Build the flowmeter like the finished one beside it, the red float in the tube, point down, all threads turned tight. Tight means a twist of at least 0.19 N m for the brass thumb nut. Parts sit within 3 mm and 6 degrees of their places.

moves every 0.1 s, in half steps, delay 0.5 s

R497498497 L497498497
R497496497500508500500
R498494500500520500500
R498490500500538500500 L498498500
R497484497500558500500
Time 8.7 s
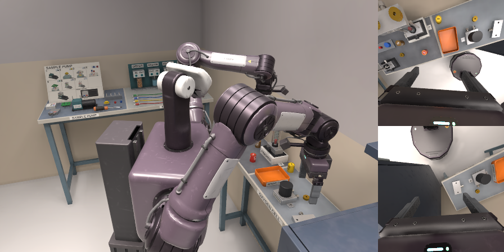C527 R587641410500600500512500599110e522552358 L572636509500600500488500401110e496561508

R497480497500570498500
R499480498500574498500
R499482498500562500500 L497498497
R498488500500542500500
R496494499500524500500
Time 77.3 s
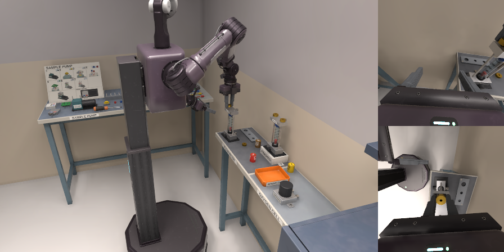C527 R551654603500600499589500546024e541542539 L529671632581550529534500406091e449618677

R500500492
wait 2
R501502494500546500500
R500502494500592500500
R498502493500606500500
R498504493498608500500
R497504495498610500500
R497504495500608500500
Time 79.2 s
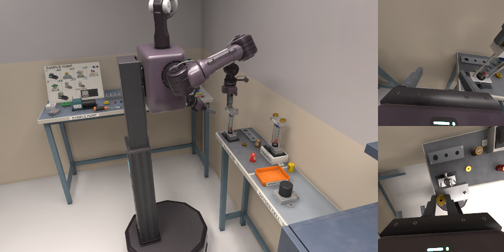C527 R552654603501600500506500400024e553559533 L529671632582550529534500406091e449618677

R497502497500608500500e500502502
R497502497500608500500e501506502
R497502497500608500500e499502504
R497502497500608500510e502508500
R497502497500608500508
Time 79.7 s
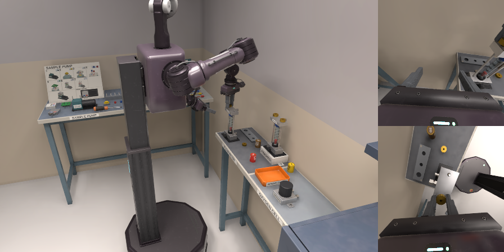C527 R552654603500600500418500443024e554560532 L529671632582550529534500406091e449618677

R497502497500600500500e509526498
R497502497500560500500
R499500498500512500500
R499498498500456500500
R499496498502410500500e491474504
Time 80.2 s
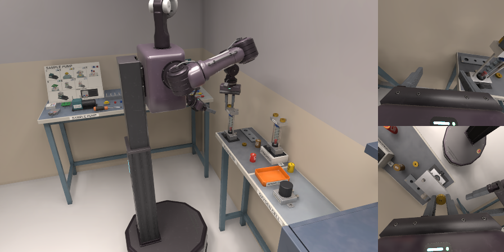C527 R552654603500600500409500541024e554561532 L529671632582550529534500406091e449618677

R497496497502392500500
R497496497500390500500
R499496498500388500500e483468510
R500498498500388500500
R499498498500390500500
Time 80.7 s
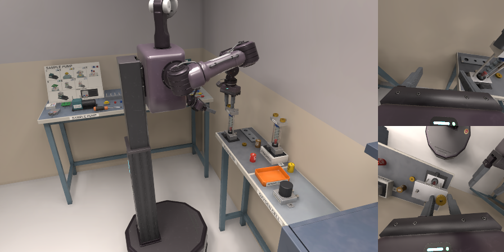C527 R552655603500600500427500568032e555563532 L529671632582550529534500406091e449618678

R497498497502390500500e481468510
R499498496502388500500
R499498496500388498500
R499500498500388500500e473472516
R498500500500390500500
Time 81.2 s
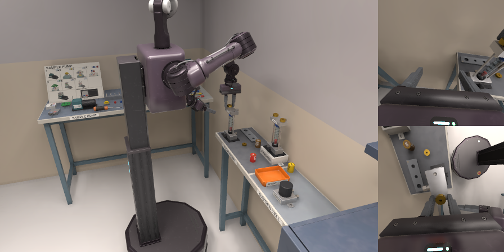C527 R552654603500600500405500470032e551555534 L529671632582550529534500406091e449618678

R499498498500390500500
R499498498500390500500e490492506
R499498496502390500500e500500502
R499498496502390500500e502502500
R499498498500388500500e502504500
